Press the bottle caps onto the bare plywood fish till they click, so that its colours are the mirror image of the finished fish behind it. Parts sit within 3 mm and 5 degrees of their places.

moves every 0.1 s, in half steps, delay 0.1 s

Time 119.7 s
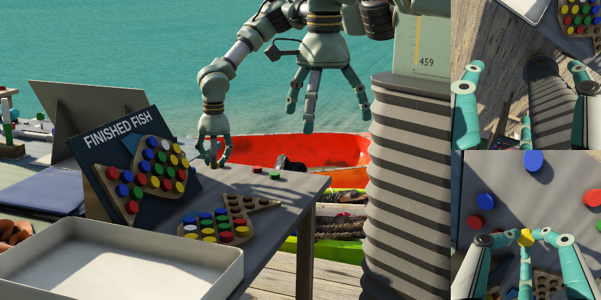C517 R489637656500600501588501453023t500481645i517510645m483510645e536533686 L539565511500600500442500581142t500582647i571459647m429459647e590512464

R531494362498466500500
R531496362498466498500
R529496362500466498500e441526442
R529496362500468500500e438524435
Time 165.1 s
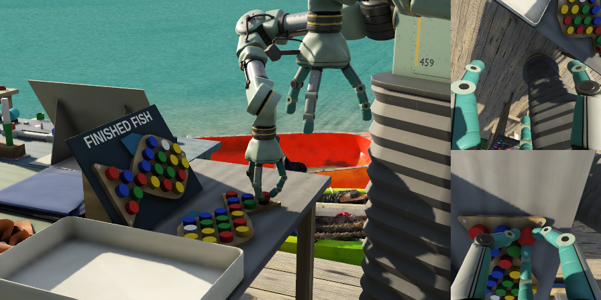C517 R519642608500600500560500420023t500481646i518510646m484509646e519545667 L539565511500600500442500581142t500582647i571459647m429459647e590513464

R502536500i472484481m527483481
R504534500m528483480
R502530502
hold
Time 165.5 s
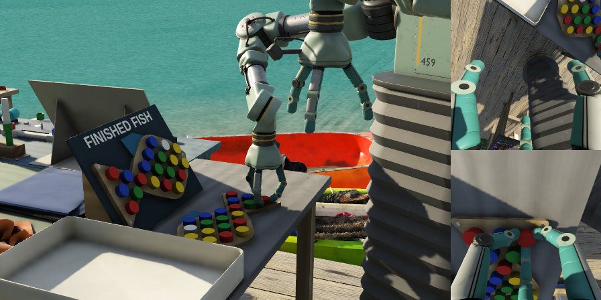C517 R519644608499600500560501420022t500481645i518510645m485509645e518546666 L540565511500600500442500581142t500582647i571459647m429459647e590513464

hold
hold
R502510502t500517492i478488488m522488487
R502496502t500506498i492496497m508495497
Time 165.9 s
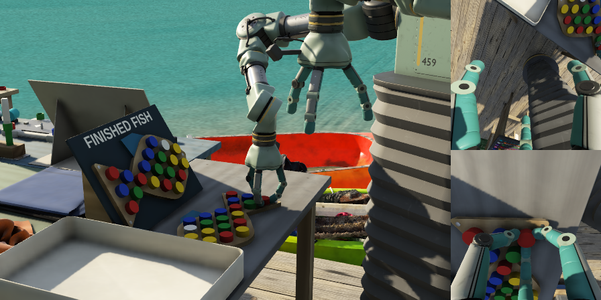C517 R519644608499600501560501420022t500481645i518510645m485509645e518546666 L539565511500600500442500581142t500582647i571459647m429459647e590513464

R502492502t500499500i500500501m499500500
R502492502t500498500i501501500m499501500
R504492502t500497500i502501500m498501500
R504486502t500496500i502501500m497501500
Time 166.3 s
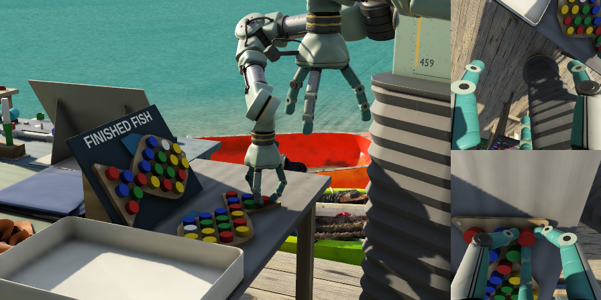C517 R519643608500600500560500420028t500478645i521511646m483511645e519545667 L538565511500600500442500581142t500582647i571459647m429459647e590513464

R504468500t500487500i511506500m486507500
R505448506t500487501i511507501m484509501
R514430535t500490501m488507501
R526420570t500495501m495503501
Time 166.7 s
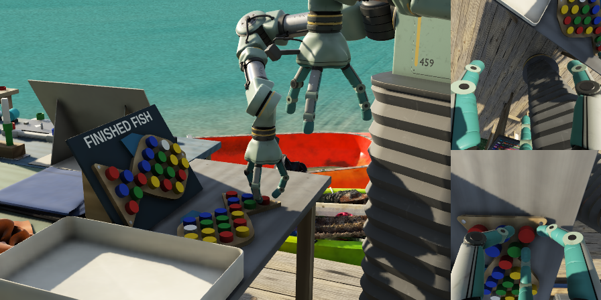C517 R519638609500600500560500420053t500466646i530517646m470517646e521542671 L539565511500600500442500581142t500582647i571459647m429459647e590513464

R537424598
R540432608
R540450608
R535466597e601462571
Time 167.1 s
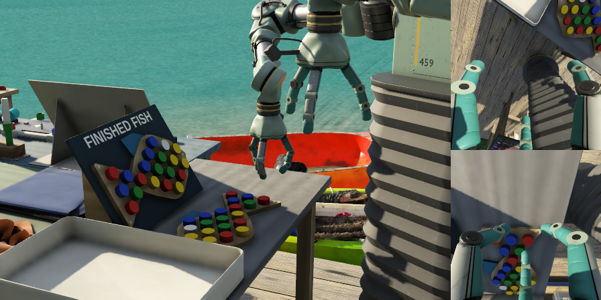C517 R525625625500600500560500420059t500463647i532518647m467519647e538532688 L539565512500600500442500581142t500582647i571459647m429459647e590513464

R525482564e567478545
R512492531e531492521
Re504500504
hold
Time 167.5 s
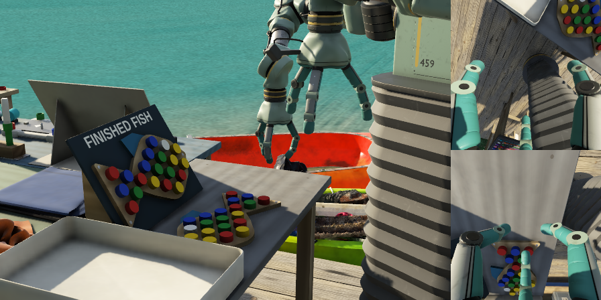C517 R528622636500600500560500420059t500463647i532518647m467519647e548529694 L539565511500600500442500581142t500582647i571459647m429459647e590513464

hold
R504498500
hold
hold
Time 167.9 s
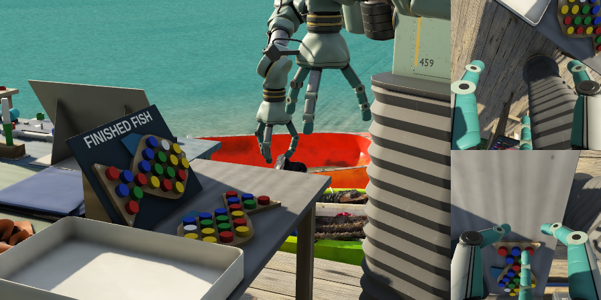C517 R528623636500600500560500420059t500463647i532518647m467519647e547529694 L539565511500600500442500581142t500582647i571459647m429459647e590513464

hold
hold
hold
hold
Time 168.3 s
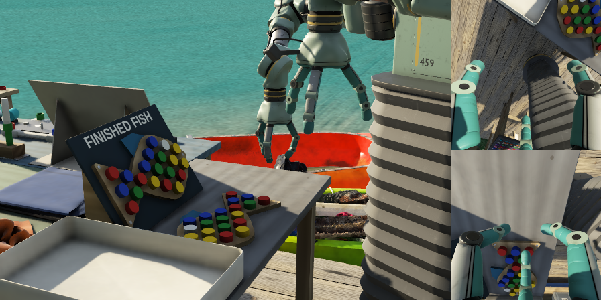C517 R528623636500600500560500420059t500463647i532518647m467519647e547529694 L539565511500600500442500581142t500582647i571459647m429459647e590513464

hold
hold
hold
hold
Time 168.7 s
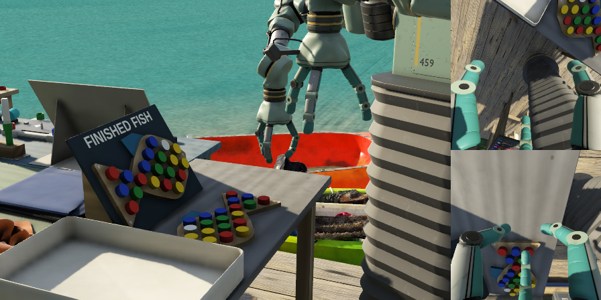C517 R528623636500600500560500420059t500463647i532518647m467519647e547529694 L539565511500600500442500581142t500582647i571459647m429459647e590513464

done
